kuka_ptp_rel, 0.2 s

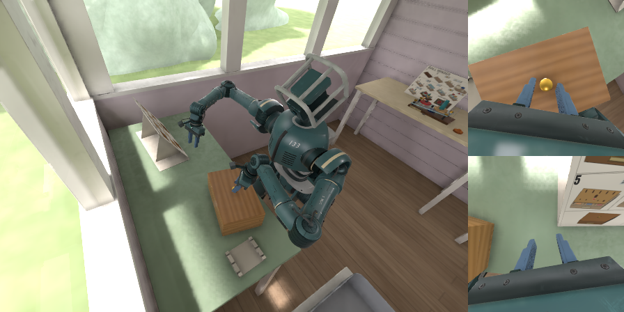R joints 105 82 -101 116 -90 81 17, 413 -372 154, 20 6 -98, 29 -96 0, 40. L joints 89 28 -85 128 -107 81 57, 357 2 162, 28 -27 -92, -70 -71 0, 40. Torso joints 376. Base. Camera 723 483 949, -41 -58 -70, -86 51 8

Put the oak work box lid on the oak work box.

R: PTP_REL {A1 0.02, A2 -0.02, A3 0.01, A4 0.04, A5 -0.01, A6 0.03, A7 0.06}
L: PTP_REL {A1 1.77, A2 2.92, A3 2.39, A4 0.41, A5 3.28, A6 2.18, A7 1.92}
